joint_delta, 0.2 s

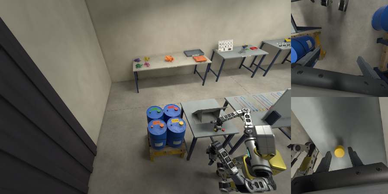R joints 58 99 -78 125 -97 71 16, 279 -413 30, 0 0 -100, 19 -98 0, 50. L joints 123 28 -89 68 -68 115 -134, 470 168 385, 0 0 -100, 0 100 0, 110. Torso joints 412. Base. Camera 771 733 1532, 29 -69 -66, -95 -31 -9

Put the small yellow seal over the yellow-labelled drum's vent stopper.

R492496492497490486503500 B500500500
